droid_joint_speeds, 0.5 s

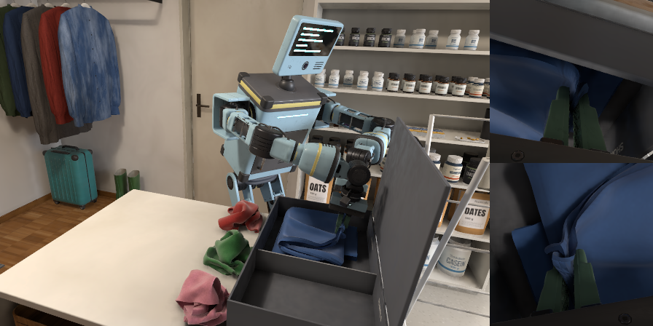R joints 111 14 -103 60 -89 85 96, 605 -139 896, -4 -14 -99, -75 -65 12, 7. L joints 106 16 -96 87 82 -61 26, 526 -36 898, 14 -33 -93, 75 66 -12, 7. Torso joints 444. Base. Camera 1216 -910 1467, -79 50 -35, 52 85 4

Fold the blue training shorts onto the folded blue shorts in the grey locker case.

[-0.05, -0.10, -0.02, -0.16, -0.01, 0.00, -0.06, 0.96, -0.05, 0.01, 0.00, -0.07, 0.02, 0.03, -0.09, 0.95, 0.000, 0.000, 0.000, 0.000]
